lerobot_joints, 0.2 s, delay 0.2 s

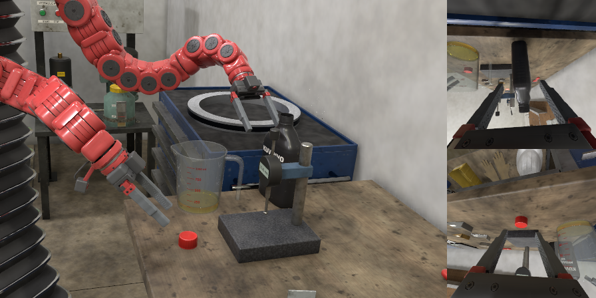R joints 28 3 -29 28 -20 -32 -67, 645 -148 74, 62 33 -72, -47 88 0, 60. L joints 27 11 4 24 54 -31 -43, 692 238 164, 66 -47 -59, 58 81 0, 80. Torso joints 814. Camera 1133 -922 573, -40 84 -36, 89 45 7
{"right_j1.pos": 27.5, "right_j2.pos": 2.9, "right_j3.pos": -29.0, "right_j4.pos": 28.5, "right_j5.pos": -20.2, "right_j6.pos": -31.9, "right_j7.pos": -66.7, "right_grip.pos": 75, "left_j1.pos": 27.3, "left_j2.pos": 10.5, "left_j3.pos": 3.8, "left_j4.pos": 24.5, "left_j5.pos": 54.1, "left_j6.pos": -31.4, "left_j7.pos": -42.9, "left_grip.pos": 99, "t1.pos": 814.3}

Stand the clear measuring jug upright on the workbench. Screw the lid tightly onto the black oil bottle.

{"right_j1.pos": 30.5, "right_j2.pos": 2.9, "right_j3.pos": -28.8, "right_j4.pos": 26.5, "right_j5.pos": -18.9, "right_j6.pos": -30.1, "right_j7.pos": -66.0, "right_grip.pos": 75, "left_j1.pos": 23.2, "left_j2.pos": 10.9, "left_j3.pos": 3.9, "left_j4.pos": 22.9, "left_j5.pos": 51.8, "left_j6.pos": -29.6, "left_j7.pos": -44.8, "left_grip.pos": 99, "t1.pos": 814.3}
